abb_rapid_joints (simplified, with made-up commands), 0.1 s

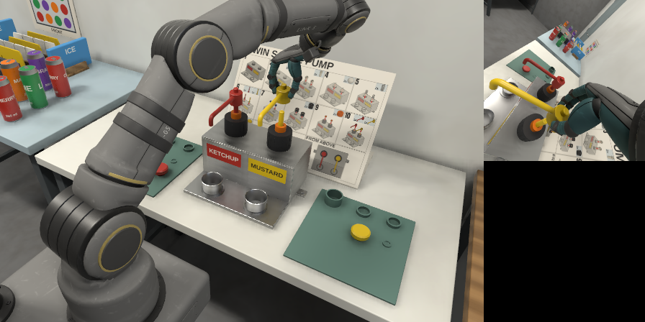R joints 7 39 -21 56 49 93 -100, 547 -51 262, 0 0 -100, 25 97 0, 25, tips 13 20 104, 20 58 105, 5 58 105. Torso joints 534. Base. Camera -136 -322 616, 70 38 -60, 49 -87 2
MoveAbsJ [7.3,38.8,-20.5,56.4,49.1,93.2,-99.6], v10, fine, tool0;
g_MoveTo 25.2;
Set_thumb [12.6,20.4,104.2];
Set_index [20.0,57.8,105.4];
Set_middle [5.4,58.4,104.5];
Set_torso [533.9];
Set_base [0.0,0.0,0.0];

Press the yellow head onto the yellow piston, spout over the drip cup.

MoveAbsJ [7.6,40.2,-20.3,56.4,49.3,93.2,-99.2], v60, fine, tool0;
g_MoveTo 10.3;
Set_thumb [13.7,34.1,100.5];
Set_index [18.9,49.8,103.4];
Set_middle [5.3,53.3,102.7];
